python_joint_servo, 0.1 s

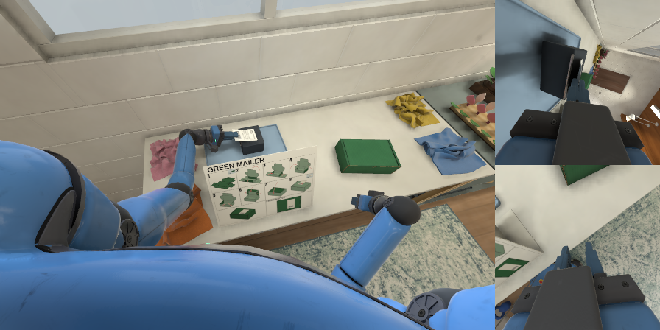R joints 26 -8 127 11 -96 -23, 426 -339 145, 42 0 -91, 0 -100 0, 30. L joints 20 23 57 72 -74 -5, 653 210 107, 53 -78 -34, 19 -28 94, 0. Torso joints 687. Base. Head 13 60. Camera 96 16 836, 49 12 -87, 23 -97 0
right.servo_j([0.454, -0.148, 2.223, 0.185, -1.675, -0.398])
right.gripper.move(0.030)
left.servo_j([0.354, 0.409, 0.996, 1.254, -1.288, -0.080])
left.gripper.move(0.000)
torso.move(0.687)
base.move(0.000, 0.000, 0.000)
head.move(0.235, 1.045)

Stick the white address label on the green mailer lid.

right.servo_j([0.454, -0.147, 2.222, 0.185, -1.675, -0.398])
left.servo_j([0.353, 0.388, 1.126, 1.224, -1.324, 0.031])
head.move(0.232, 1.045)
